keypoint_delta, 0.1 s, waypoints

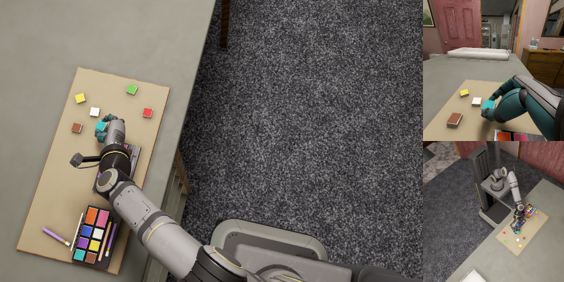R -259 990 288, -59 72 36, 47 -6 88, 9, tips 13 24 105, 12 55 106, 5 37 56. Base. Camera 1048, 1 97 25, 100 -1 0

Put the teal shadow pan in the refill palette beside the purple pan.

R500499457506506494494506480t500509498i501491498m500500500 B500500500
